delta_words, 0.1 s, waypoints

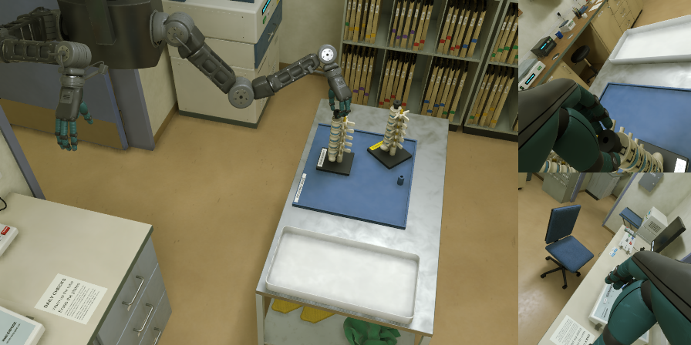R -534 1015 1131, 2 100 -3, -21 -3 -98, 96, tips 15 -12 123, 21 106 124, 4 106 125, -13 107 122. L 273 1315 1573, -1 100 0, -56 -1 83, 32, tips 15 -23 124, 24 -70 125, 6 -71 125, -10 -40 64. Base. Camera 1604, -1 72 69, 100 2 0

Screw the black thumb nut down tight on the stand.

R right 0t500500500 L up 1 ccw 52 open 1t500500500i500501500m500500500r500500502 B499500500
